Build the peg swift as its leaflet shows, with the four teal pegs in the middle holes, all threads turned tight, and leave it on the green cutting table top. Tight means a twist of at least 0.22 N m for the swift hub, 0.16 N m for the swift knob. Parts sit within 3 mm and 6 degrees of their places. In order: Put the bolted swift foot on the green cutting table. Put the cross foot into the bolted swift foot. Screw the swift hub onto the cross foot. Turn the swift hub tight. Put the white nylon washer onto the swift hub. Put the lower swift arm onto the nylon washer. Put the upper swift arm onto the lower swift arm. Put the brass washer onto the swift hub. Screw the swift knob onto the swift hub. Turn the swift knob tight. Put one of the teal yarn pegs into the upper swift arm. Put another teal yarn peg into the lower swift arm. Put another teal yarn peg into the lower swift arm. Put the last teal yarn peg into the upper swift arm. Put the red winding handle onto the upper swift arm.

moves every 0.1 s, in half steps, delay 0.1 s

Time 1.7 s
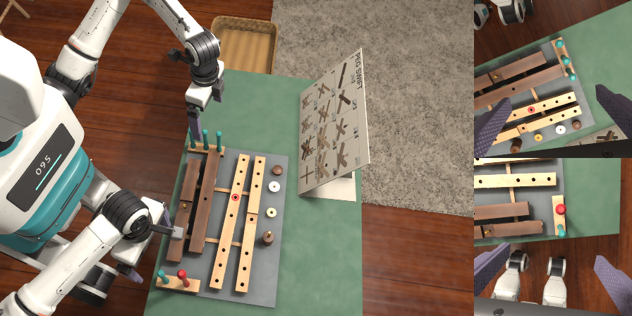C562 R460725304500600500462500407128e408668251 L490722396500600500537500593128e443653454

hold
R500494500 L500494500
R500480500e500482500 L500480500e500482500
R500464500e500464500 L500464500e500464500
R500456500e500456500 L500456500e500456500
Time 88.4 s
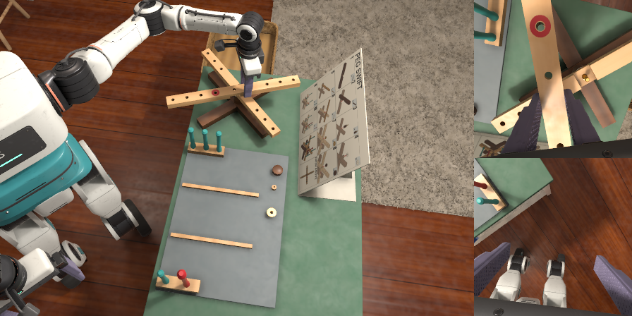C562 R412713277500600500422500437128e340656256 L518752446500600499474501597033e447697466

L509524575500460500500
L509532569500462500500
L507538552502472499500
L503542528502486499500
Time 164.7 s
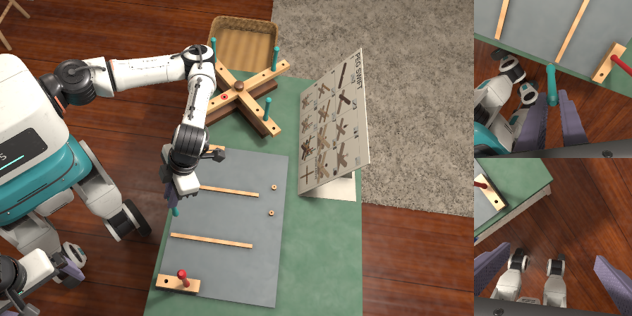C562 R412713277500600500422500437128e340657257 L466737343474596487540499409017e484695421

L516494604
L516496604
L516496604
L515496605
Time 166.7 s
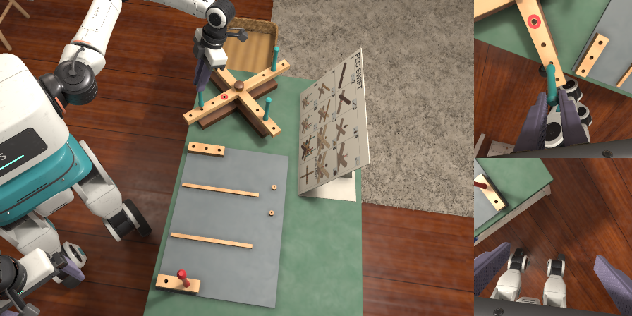C562 R412713277500600500422500437128e340657257 L480738437473595488540500408017e429672473

hold
hold
L499500498
hold
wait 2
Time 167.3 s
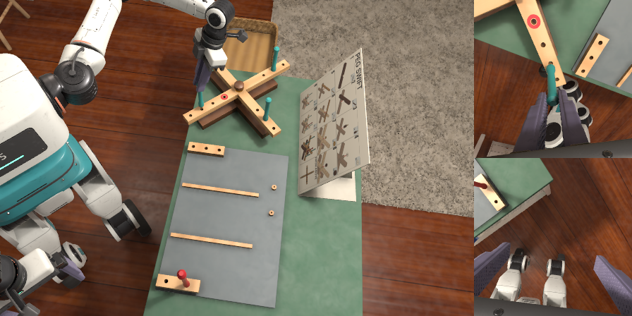C562 R412713277500600500422500437128e340657257 L480738436473596488540500408017e429672473

L501504497
L501508497
L502510499
L500512500
L500514500
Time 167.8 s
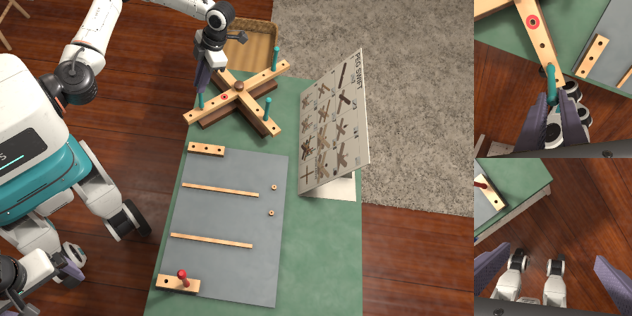C562 R412713277500600500422500437128e340657257 L480740436473596488540500408017e429673473

L500514500
L500516500
L500516500
L500510500
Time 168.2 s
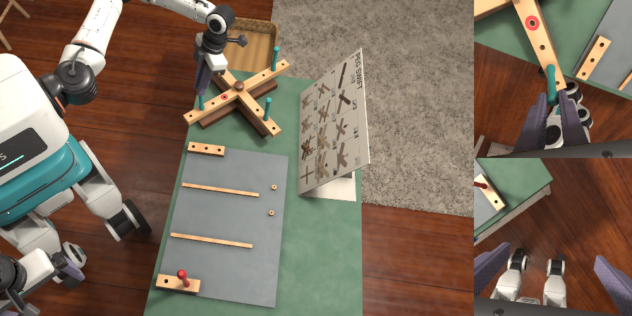C562 R412713277500600500422500437128e340657257 L480743436473596488540500408017e429673473

hold
hold
L500500500500500500528
hold
hold
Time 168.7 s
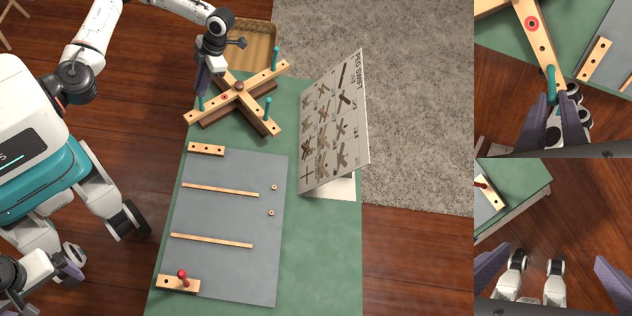C562 R412713277500600500422500437128e340657257 L480744436473596488540500408017e429673473

hold
L500496500
L500480500
L499460496
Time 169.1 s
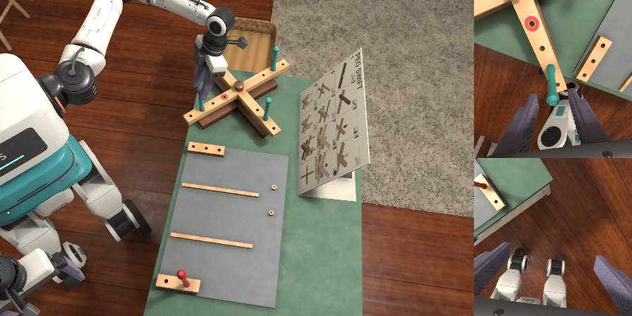C562 R412713277500600500422500437128e340657257 L480744436473596488540500408045e429673473

L498444475
L497438448500498500500
L497460423
L495486405501496502500
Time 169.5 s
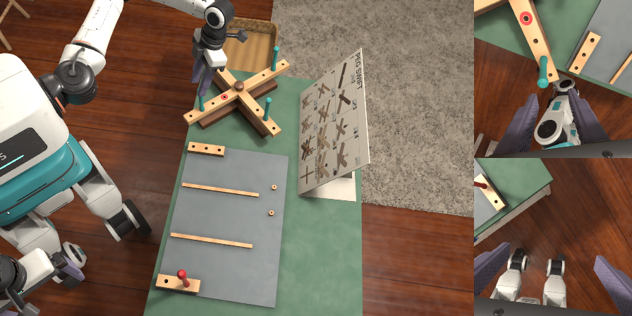C562 R412713277500600500422500437128e340657257 L480733430474596488541500409045e431671472

L494502396
L494508396498496501500
L494510396498494501500
L494508394498494501500
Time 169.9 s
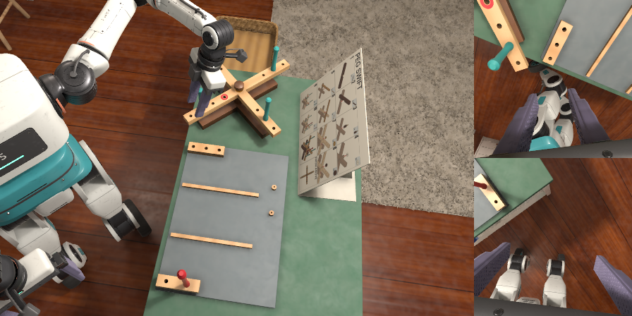C562 R412713277500600500422500437128e340657257 L479732408473596488543501410045e442672468

L496508394497496499500
L496510396498496501500
L496510396498496501500
L494508396497496499500
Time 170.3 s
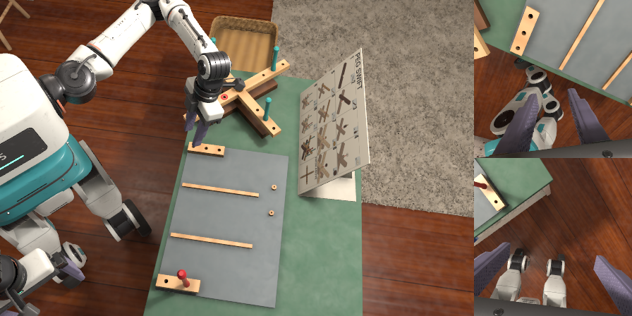C562 R412713277500600500422500437128e340657257 L478734385474596487546501411045e459677458

L495508398499494498500
L495508398500494500500
L495508398498496501500
L495508398498496501500e547542408
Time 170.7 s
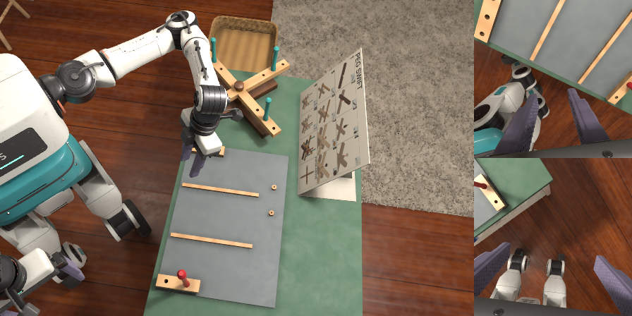C562 R412713277500600500422500437128e340657257 L477735362474596486549501413045e475689441

L496508400
L496508402499496498500
L495510405499494498500
L496510408
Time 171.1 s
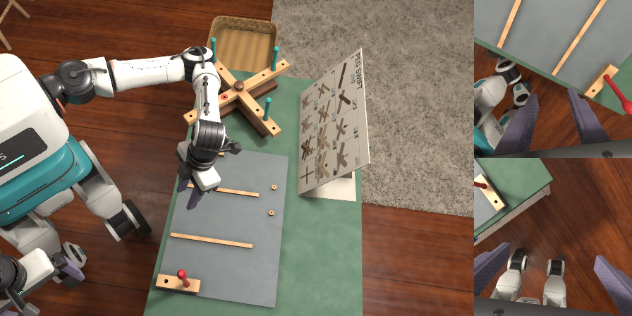C562 R412713277500600500422500437128e340657257 L476737339474596485552501414045e484698419

L496510408497496499500
L497510410497496499500
L498510412497496499500
L496510415497496499500
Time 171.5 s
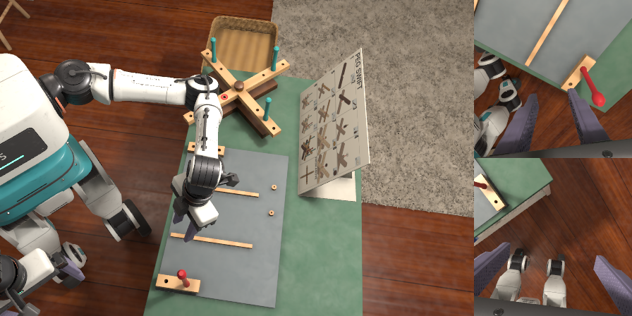C562 R412713277500600500422500437128e340657257 L475739319475596485554501416045e486702399

L496512419
L498514425500496500500
L499518441
L499522460497498499500
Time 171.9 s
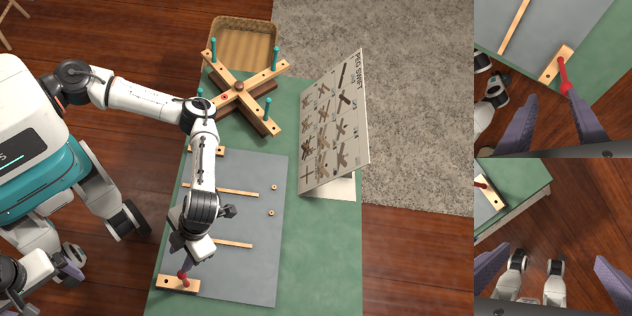C562 R412713277500600500422500437128e340657257 L475742301475596484557501418045e484703382

L502514480
hold
hold
hold
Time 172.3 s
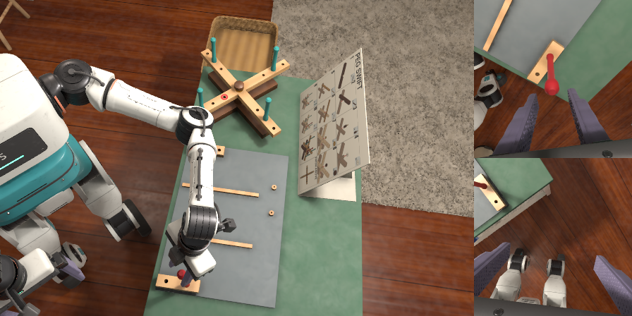C562 R412713277500600500422500437128e340657257 L474745295476596483557500418045e483704378

hold
hold
L500518500
L500534500
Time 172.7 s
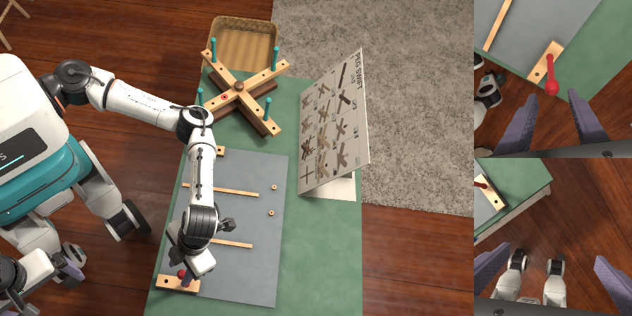C562 R412713277500600500422500437128e340657257 L475745295476596483557500418045e483704378

L501540502e501510508
L501536502
L500522500
hold
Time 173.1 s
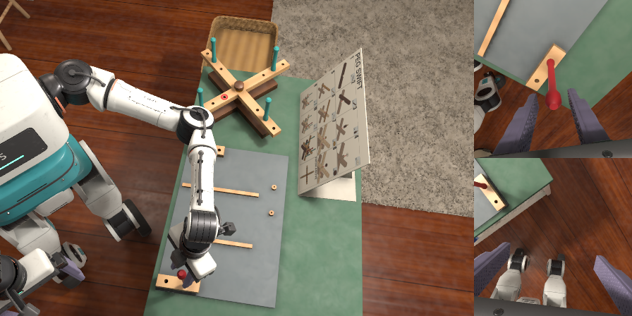C562 R412713277500600500422500437128e340657257 L475754296476596483557500418045e483706380

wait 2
L500498500500500500460
L500498500500500500460
L500500500500500500460
L500500500500500500465
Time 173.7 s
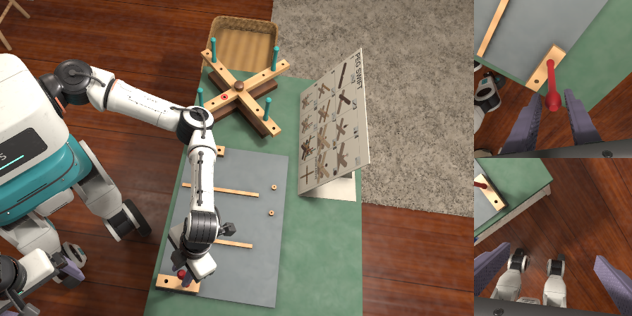C562 R412713277500600500422500437128e340657257 L475754296476596483557500418025e483707380

hold
hold
L500488500
L500468500
L502448512
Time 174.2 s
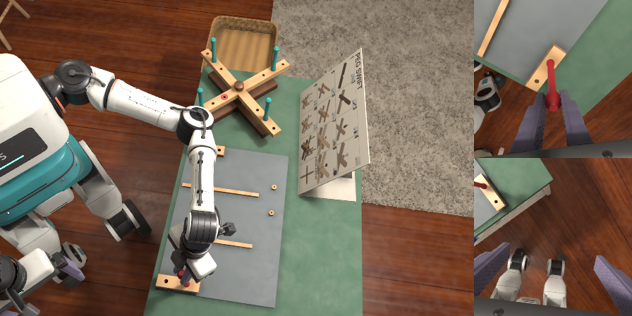C562 R412713277500600500422500437128e340657257 L475753296476596483557500418022e483706379

L507436538
L512440566
L515456588
L517468600
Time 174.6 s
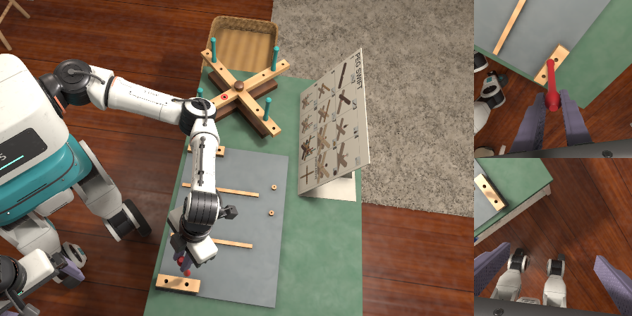C562 R412713276500600500422500437128e340657257 L476740303476596483557499418022e485702385

L517478606
L517482606
L517484606
L518488608e485476604
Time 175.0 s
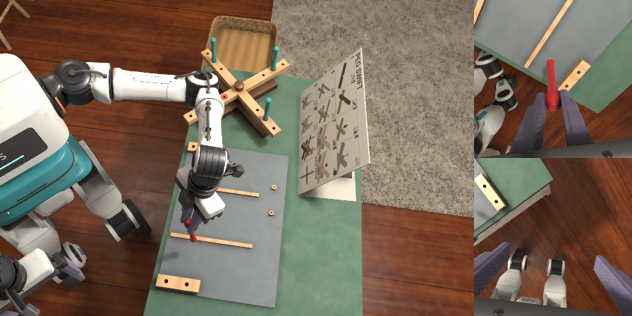C562 R412713277500600500422500437128e340657257 L480734326476596482558499418022e486700406

L518490608
L518490608
L517492606
L517492606
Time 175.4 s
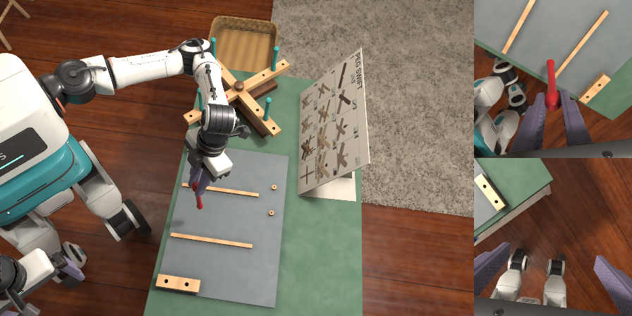C562 R412713277500600500422500437128e340657257 L484732350476596482557499418022e481694430

L517492606
L519494605
L519496605
L518494604e440466559
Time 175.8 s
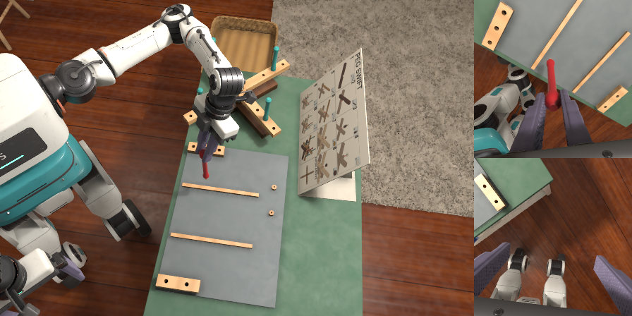C562 R412713277500600500422500437128e340657257 L487730374476595482557499418022e469684449

L518494602e441472550
L517496600
L517496600
L516494598
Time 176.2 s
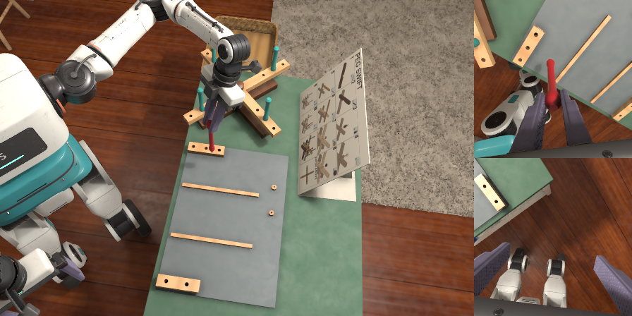C562 R412713277500600500422500437128e340657257 L491729396476595482557499418022e455676461

L516496596
L515498594
L515498592e470482512
L516498590e475474506
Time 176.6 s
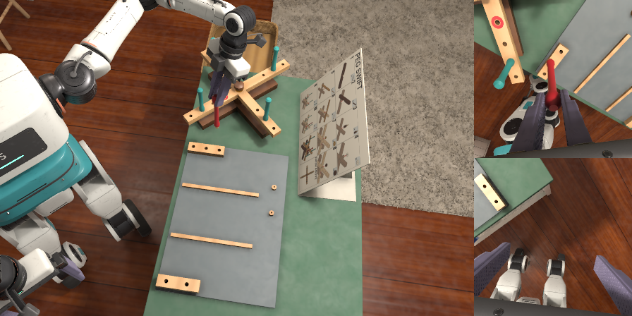C562 R412713277500600500422500437128e340657257 L494728418476595482557500418022e446673466

L515498588e479468501
L516500585e487472498
L516502583e491484499
L511508570
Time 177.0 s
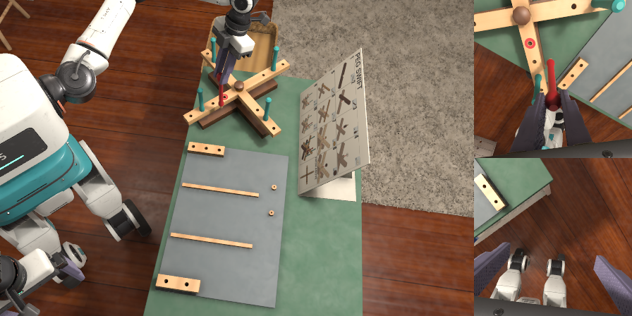C562 R412713277500600500422500437128e340657257 L498728438475595482557500418022e441667467

L508518548
L505518526
L503510509
hold
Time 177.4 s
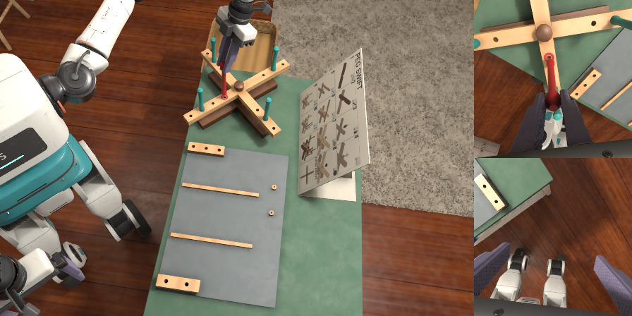C562 R412713277500600500422500437128e340657257 L499731449476595483557500418022e441667467

hold
L500504500
L501508502
L501510502
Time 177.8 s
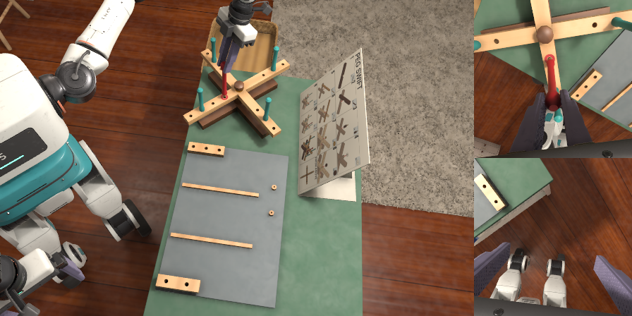C562 R412713277500600500422500437128e340657257 L500731449476596483557500418022e441668467

L500510500
L500512500
L500514500
L500516500
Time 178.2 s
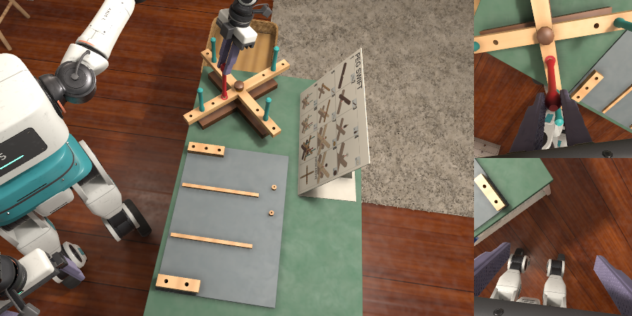C562 R412713277500600500422500437128e340657257 L500734450476595483557500418022e441668467

L500516500
L500510500
hold
hold
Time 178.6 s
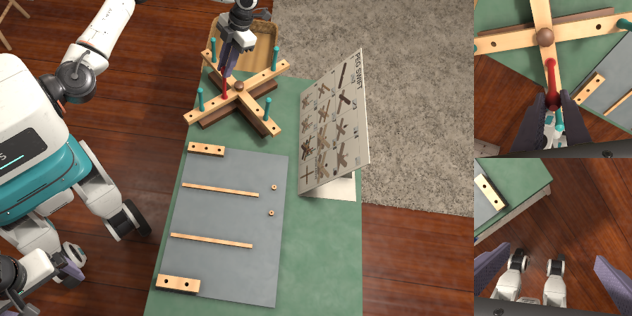C562 R412713277500600500422500437128e340657257 L500737450476595483557500418022e441669467

hold
L501500502500500500538
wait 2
L500500500
hold
